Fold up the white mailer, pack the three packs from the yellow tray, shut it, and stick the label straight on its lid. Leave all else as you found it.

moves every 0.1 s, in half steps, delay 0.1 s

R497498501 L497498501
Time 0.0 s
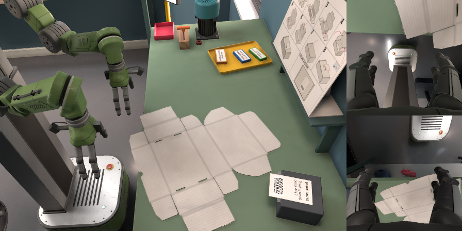C546 R427666368500600500497500600126t518426647i518574647m482574647r482426647e360628396 L438680443500600500503500400126t518574647i518426647m482426647r482574647e375632484

hold
Re503510499 Le500498500
hold
hold
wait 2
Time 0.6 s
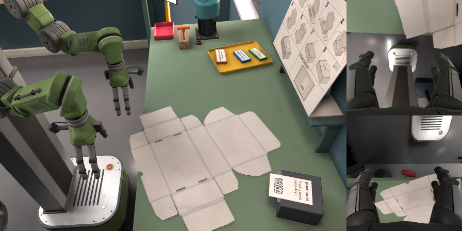C546 R427666368500600500497500600126t518426647i518574647m482574647r482426647e360629396 L438680443500600500503500400126t518574647i518426647m482426647r482574647e375632484

B500497501
B501488506
L498500499 B502475513
B504462520
B505453524
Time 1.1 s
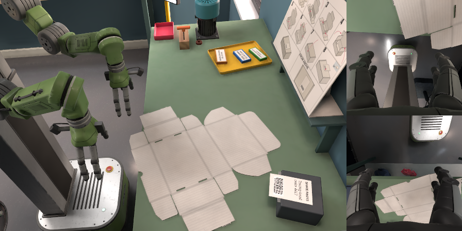C546 R430665364500600499494501600126t518426647i518574647m482574647r482426647e363629388 L439680439500600499506499400126t518574647i518426647m482426647r482574647e374632476

B506449525
B505451524
B504457522
B503467518
B502481511
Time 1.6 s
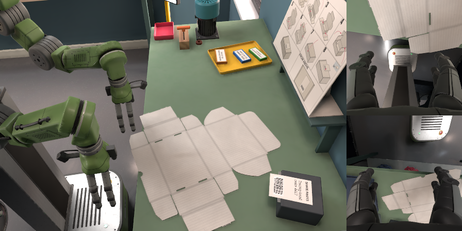C546 R441667345500600501486499599126t518426647i518574647m482574647r482426647e371629366 L443680420500600501514501401126t518574647i518426647m482426647r482574647e375632455

hold
hold
hold
hold
hold
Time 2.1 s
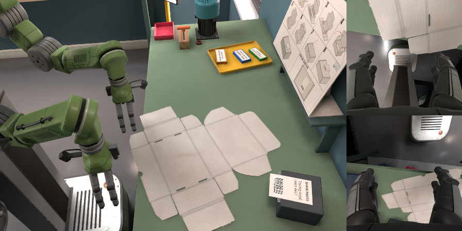C546 R441666346500600500485500599126t518426647i518574647m482574647r482426647e372629365 L443680422500600500515500401126t518574647i518426647m482426647r482574647e375632454

hold
hold
hold
hold
hold
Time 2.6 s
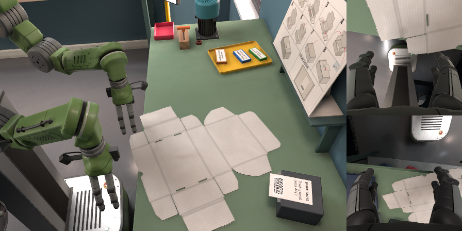C546 R441666345500600500485500599126t518426647i518574647m482574647r482426647e372629365 L443680421500600500515500401126t518574647i518426647m482426647r482574647e375632454

R500500489489496500500 L502500511507496492500
R502500473478490502500e498496499 L511500521515492482500
R507496453461480502500e496496499 L521496536525488469500
R516488435444472502500 L532486546532484454500
R535468424428462498500 L543466555535484436500
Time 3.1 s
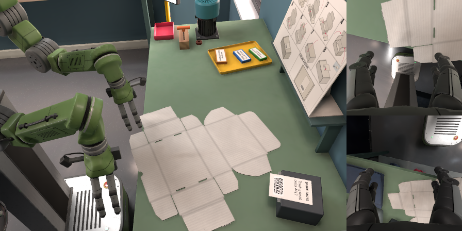C546 R443666335500596474472525593126t518426647i518574647m482574647r482426647e371629365 L448679428520596517525512404126t518574647i518426647m482426647r482574647e370634455

R556442419417454494500 L557438554534486421500
R576420430411448492500 L564416539526492414500
R591402447412444490500 L564398522519500411500
R604390469414440491500 L562386504512510412500
R611384489415440493500 L557382490506518417500
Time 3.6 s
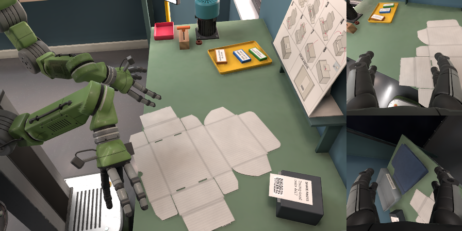C546 R465643317532552421445578529126t518426647i518574647m482574647r482426647e372634364 L466655437577553536538507408126t518574647i518426647m482426647r482574647e359639462

R612384508416440496500 L552386477503526424500
R610388520417440499500 L546394468503532430500
R604394531416442502500 L543404465502536439500
R595404536415448504500 L539416464503538446500
R588416538412452507500 L538430467507540453500
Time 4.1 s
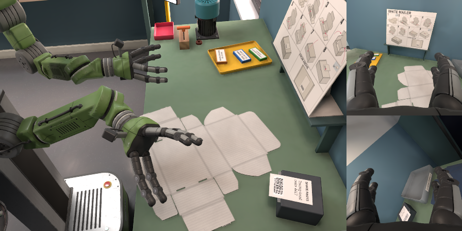C546 R495613322572494431451566443126t518426647i518574647m482574647r482426647e375637364 L480627429599499511511493401126t518574647i518426647m482426647r482574647e355641465

R579428534408458510500 L537442469511542459500
R568442530407462514500 L537452476515542465500
R559456525407468514500 L537462482520540471500
R543472516414474512500 L534474489521536478500
R532488510421480511500 L530482494521532484500
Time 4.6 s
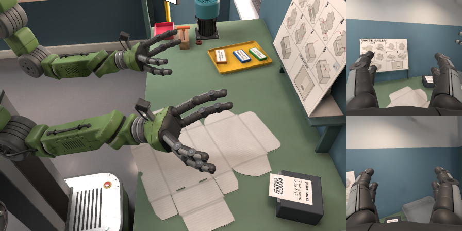C546 R513599331590464475472495404126t518426647i518574647m482574647r482426647e383640362 L490615422593473474475509404126t518574647i518426647m482426647r482574647e359644462

R527496508421480511500e541524477 L525486497523530485500
R524504509412480512500e541500471 L523494496531534486500
R517522511403478513500e541492464 L520502497539538487500
R511540511403474514500e542490462 L515518495544540491500
R508562514403472519500e543486461 L507536492548540497500
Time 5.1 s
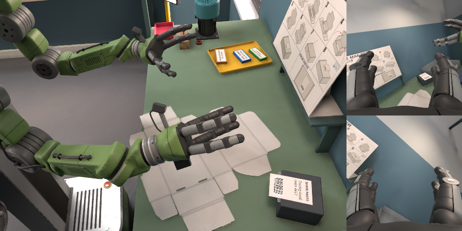C546 R520604335594473521493424435126t518426647i518574647m482574647r482426647e394642354 L496616419576477439450539423126t518574647i518426647m482426647r482574647e372644461

R504582519404468521500e542482462 L499552485554540503500
R500598523407464525500e543480465 L492572482559542507500
R494610528414460529500e544478470 L484590479563542513500
R487622529416456535500e546476475 L474604477568542519500
R478628535419452540500e551476483 L465614478574542524500
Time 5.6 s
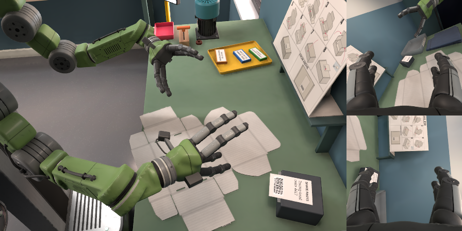C546 R519633342581526553522403514126t518426647i518574647m482574647r482426647e404637346 L493637413547523415425562475126t518574647i518426647m482426647r482574647e388640463

R469626535421450545500 L460618483580540526500
R462622537423450550500 L452616490584538527500
R456610532424450553500 L446604501588536527500
R451592526424450553500 L444584511591532524500
R452568520425454551500 L450558519589528519500
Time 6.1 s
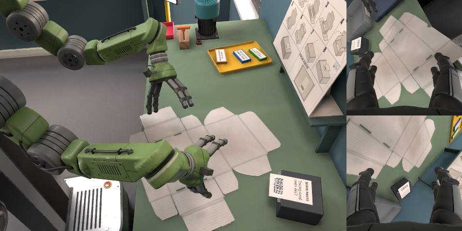C546 R508665350532586539531452582126t518426647i518574647m482574647r482426647e417631350 L480668413509585449416534542126t518574647i518426647m482426647r482574647e399633456

R456540513434462544500 L458530525581522512500e522480446
R465518508447470533500 L469508525566516506500e514484452
R476504506462480522500 L478494517546510503500e509488465
R485498505475488514500 L487492512530506501500e505490476
R492498503489494507500 Le503494486
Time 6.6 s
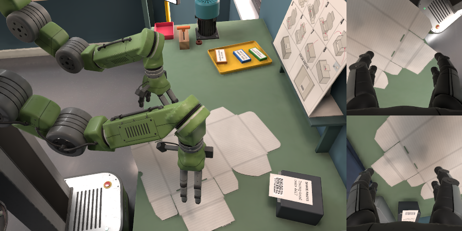C546 R500672351501600501516499599126t518426647i518574647m482574647r482426647e425627358 L473672419500600498421501562126t518574647i518426647m482426647r482574647e402629446

L496498500
L496498500500500500500
R497498501 L497498501
hold
hold
R495496502 L495500502
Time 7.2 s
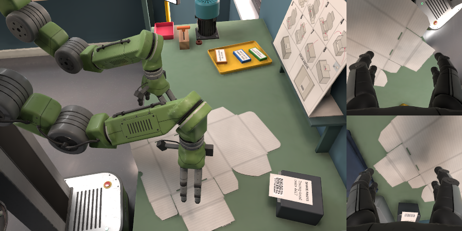C546 R500672350500600500515500599126t518426647i518574647m482574647r482426647e425627359 L473672419500600500422500562126t518574647i518426647m482426647r482574647e403629446

hold
R495496502 L495498502
hold
hold
hold
R497504501e504508501 L499506502e505508498
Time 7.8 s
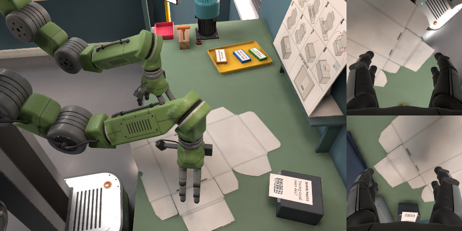C546 R499671351500600500515500599126t518426647i518574647m482574647r482426647e425627359 L472672419500600500422500562126t518574647i518426647m482426647r482574647e402629446

R497518501e504522501 L499520502e505522498
R497536503e504538501 L497536503e504538500
R499546504e504546501 L497546501e503546499
R499554502e504550501 L497554501e503550499
R497556501e502548501 L497556501e503550499
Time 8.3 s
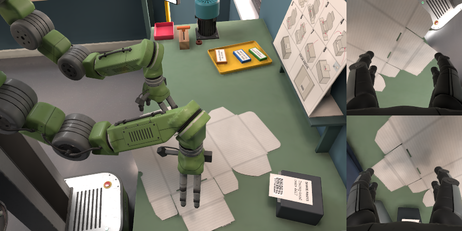C546 R500682351500600500515500599126t518426647i518574647m482574647r482426647e425637359 L472682419500600500422500562126t518574647i518426647m482426647r482574647e402639446

R496550500e502546501 L497552501500500500500e502548501
R497540501e504544501 L497542501e503544499
R497528501498500499500e506540500 L497528501e505538498
Re506522500 Le504522500
hold
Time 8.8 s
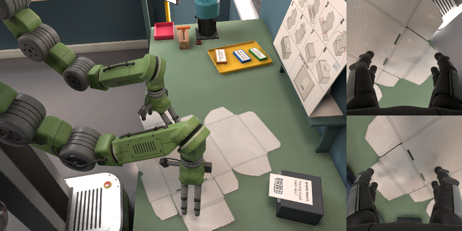C546 R499692350500600500515500599126t518426647i518574647m482574647r482426647e425648359 L472692419500600500422500562126t518574647i518426647m482426647r482574647e402650446

hold
R497500503 L497500503
hold
R497500501 L497502501
R497510501 L497510501
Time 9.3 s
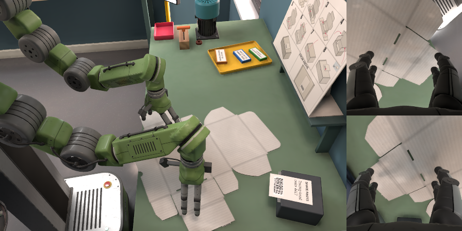C546 R499692351500600500515500599126t518426647i518574647m482574647r482426647e425648359 L472692420500600500422500562126t518574647i518426647m482426647r482574647e402650446

R498522499 L497520501
R500534500 L498534499
R500540500500498500500 L498540499
R497536501 L497536501
R497526503500500500500 L497528503
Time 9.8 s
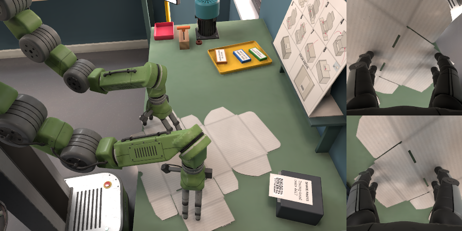C546 R500700350500600500514500599126t518426647i518574647m482574647r482426647e424649359 L472700419500600500422500562126t518574647i518426647m482426647r482574647e401652446

R490518509500502500500 L495518509500502500500
R482520514500504500500 L491522518502504501500
R469522525501506503500 L486522531502506501500
R459522534501510503500 L479522543500508500500
R453522540499510502500t501503501r500502501 L477522549500510500500
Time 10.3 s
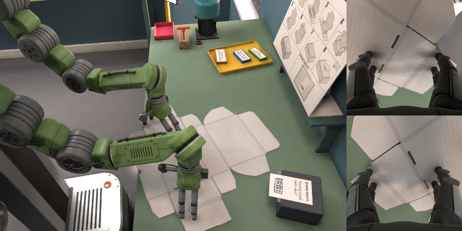C546 R496701354501600500518499598126t518423645i518574646m482574647r482424646e420652360 L471701423500600500424500565126t519574646i518425646m482425646r482574646e400653448

R450522541499510504500r500503501 L476522551500510500500
R451520539500510504500t501504502r500504502 L476522551500510500500i500502501m500502501
R451520539500510504500t501505502 L477522549500510500500
R451520539500510504500 L475522548500510500500i500503501m500503501
R451520539501510503500t502506502i500498501r500505502 L475522548498510499500
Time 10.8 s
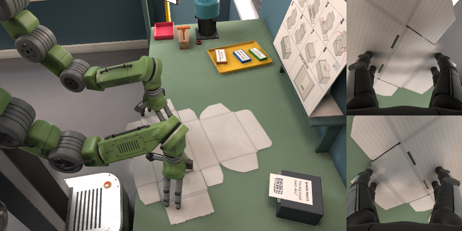C546 R485701363501600500526500596126t518424646i518575646m482574646r482424646e410656364 L467701434500600501430500572126t519574646i518424646m482424646r482574647e395656453

R451520539501510503500 L475522548500510500500
R450520541500510504500t502507503r500506502 L475522548500510500500t499499501i500504502m500503502
R452520542500512504500 L478522547498510499500m500504502
R453520540501510503500i500496502r500506502 L478522547497510501500i500505502
R453520540501510503500t501507503 L476522546499510502500
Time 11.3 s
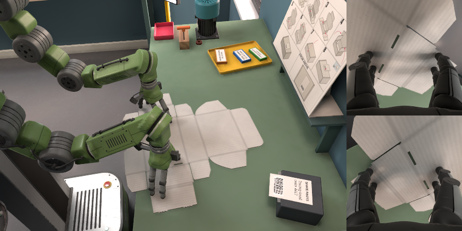C546 R475701372501600499535500594126t518424646i518576646m482575646r482425646e401659366 L463701444500600500437500578126t518574647i518425646m482425646r482574647e390658457

R453520540501510503500m500498501r500506502 L477522545500508500500i500505502m500504501
R453520540503510503500t501507503i500495502 L477522545500510500500
R453520540503510503500t502508502 L476522546500510500500m500505502
R453520540501510503500i500495502 L477522545499510502500
R452520542501510503500i500494502m500497501 L477522545497510501500i500506502
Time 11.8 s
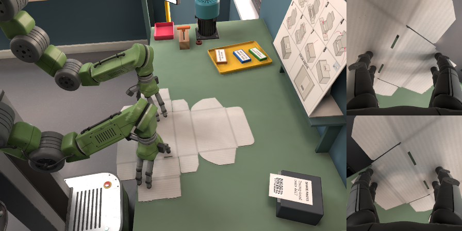C546 R465701380501600499542500591126t518425646i518576646m482575646r482426646e392660368 L459701454500600501443499582126t518574647i518424646m482424646r482573647e386659460

R452520542503510503500t502508503r500505502 L477522545498510499500i500507503m500506502r500501500
R455520541501510503500 L477522545500510500500m500506502
R457520539501510503500i500493503m500497502e465512497 L477522543499508502500t500498500
R461518534503508503500t502509503m500496502e469512497 L479522537497508501500i500507503
R475514521e480508497 L484524526i500508503m500507503
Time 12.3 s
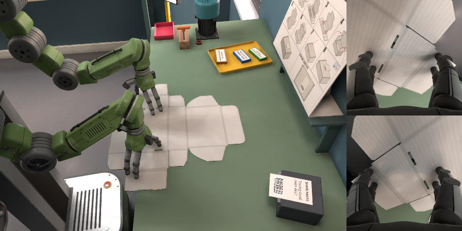C546 R455701389501600500549500587126t518425646i518575646m482575646r482426646e385661368 L455701463500600501450500587126t518574646i518425646m482425646r482574647e382661462

R490508509501500503500i500492503r500506503 L488526515499500502500r500501500
R499494502 L492528505499498502500i500508503
R503476499502498501500t501508503 L493530502497496501500i500509503
R504466500t500504502r500503501 Lm500507503r500501499
R506468502t499495499i500503499m500501500r500497499 L490532503
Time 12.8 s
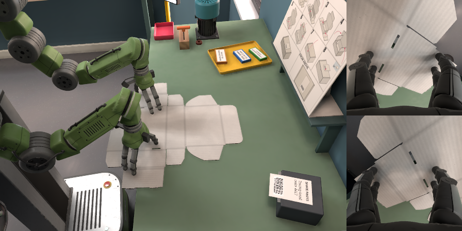C546 R455696389500600501549499587118t520434650i518568649m482572648r482431649e386660368 L455701463502600500450500587126t518576645i518425646m482426647r482575646e381661462

R503482503t498493497i500505498m500502499r500495498 Lt500497502i500508503
Rt499494497i500505498 Lt500496502
Li500508503m500506502r500499501
Rr500499499 Lt500495502
Rt500499500 Lt500495503
Lt500494503
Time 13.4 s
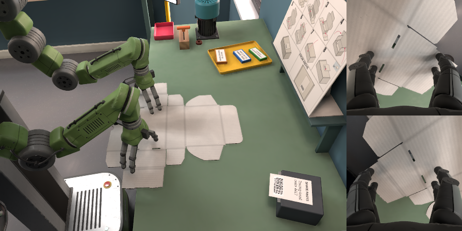C546 R455694389500600501549499587126t519426646i518573647m482574647r482426647e386658368 L455701463501600500450500587126t518576646i518426647m482427647r482575646e382661462

R503500503 Lr500498501
R507502505 Lt501493502
Lm500505501
Lr500498501
Lt501492503
R501502503 Lm500505502
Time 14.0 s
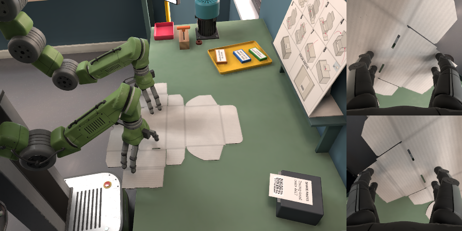C546 R455694389500600501549499587126t519426647i518573647m482574647r482426647e387658368 L455701463501600500450500587126t518576646i518426646m482427646r482575646e382661462

R500502504498498499500t500503500i500498500m500498500r500503500 Lr500497501
R495500507498488499500t500508500i500493500m500493500r500508500e492494499 Lt501492503
R487498512496472499500t500512500i500489500m500489500r500512500e484492498 Lt501491503
R472496517493452495500t500511500i500489500m500489500r500511500e466490494 Li500509504e487512499
R461494524493432491500t500508500i500490500m500490500r500511500e455494489
R456492526493422491500t500505500i500490500m500490500r500511500e452498486
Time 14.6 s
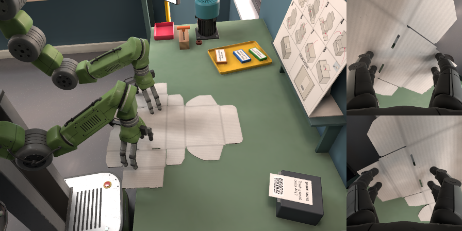C546 R451694392503600497524502597105t519440647i518561647m482561647r482440647e380657367 L455701463501600500450500587126t518575646i518425646m482426646r482574646e382661462

R456492526493420491500t500505500i500489500m500490500r500511500e455504483
R456492526490418492500t500506500i500496500m500491500r500504500 Lt500491503r500497501
R455492528490418492500t500507500i500496500m500497500r500504500 Lt500490504m500505503
R455494528490418492500t500502500m500498500r500503500
R455496528490418492500t500508501i500480499m500482499r500520499
